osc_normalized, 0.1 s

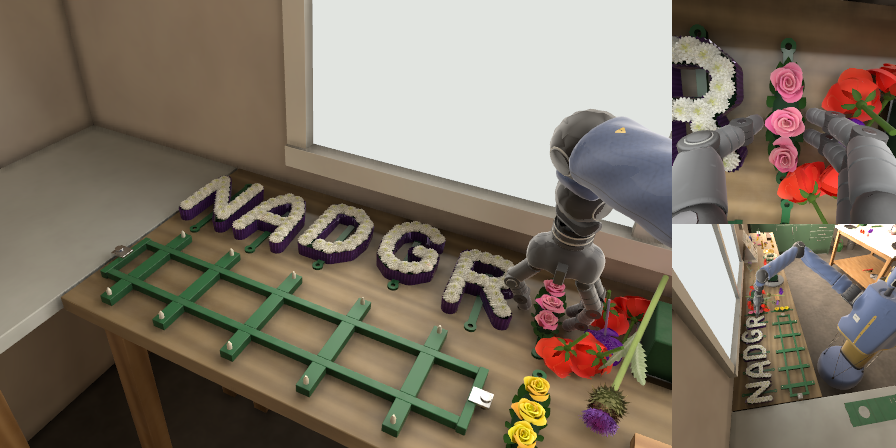R 807 -555 27, 19 -7 -98, -27 -96 1, 54, tips 0 -39 177, 15 38 178, -15 38 178. Base. Camera 59 -315 683, 80 14 -58, 19 -98 2

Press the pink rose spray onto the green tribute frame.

[0.000, 0.000, 0.000, 0.000, 0.000, 0.000, 0.40, 0.000, 0.010, 0.000, 0.000, -0.009, 0.000, 0.000, -0.010, 0.000, 0.000, 0.000, 0.000]
